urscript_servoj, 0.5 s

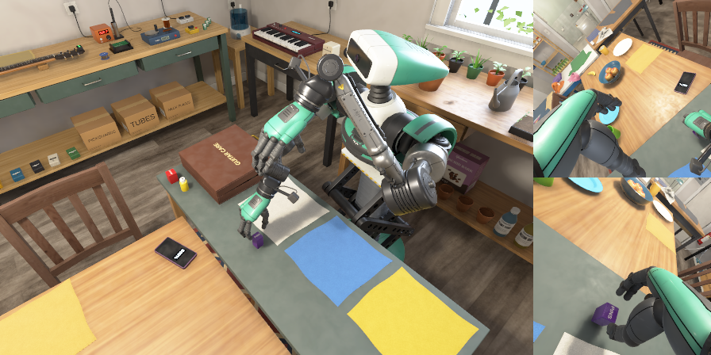R joints 62 8 -54 92 20 -89 46, 564 60 860, 0 1 -100, 98 18 0, 45, tips 15 17 125, 24 77 126, 6 77 125, -10 41 66, -21 39 59. L joints 115 33 -48 86 67 -115 40, 534 174 1244, 0 -1 -100, -100 0 0, 96, tips 15 12 123, 21 -106 124, 4 -106 125, -13 -107 122, -28 -104 102. Torso joints 193. Base. Camera 807 680 1717, -31 -66 -68, -89 46 -4
servoj([1.0806, 0.1334, -0.9416, 1.6134, 0.3476, -1.5601, 0.8059]) # right
rq_move(136) # right
set_thumb([0.015, 0.017, 0.125]) # right
set_index([0.024, 0.077, 0.126]) # right
set_middle([0.006, 0.077, 0.125]) # right
set_ring([-0.010, 0.041, 0.066]) # right
set_little([-0.021, 0.039, 0.059]) # right
servoj([2.0007, 0.5821, -0.8418, 1.4992, 1.1635, -2.0049, 0.7017]) # left
rq_move(0) # left
set_thumb([0.015, 0.012, 0.123]) # left
set_index([0.021, -0.106, 0.124]) # left
set_middle([0.004, -0.106, 0.125]) # left
set_ring([-0.013, -0.107, 0.122]) # left
set_little([-0.028, -0.104, 0.102]) # left
set_torso([0.193])
set_base([0.000, 0.000, 0.0000])

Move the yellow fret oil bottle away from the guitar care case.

servoj([1.1701, 0.2707, -0.8851, 1.6671, 0.4569, -1.6306, 0.8341]) # right
set_middle([0.006, 0.076, 0.125]) # right
servoj([2.0004, 0.5828, -0.8415, 1.5001, 1.1638, -2.0050, 0.7019]) # left
set_base([0.000, 0.000, 0.0005])
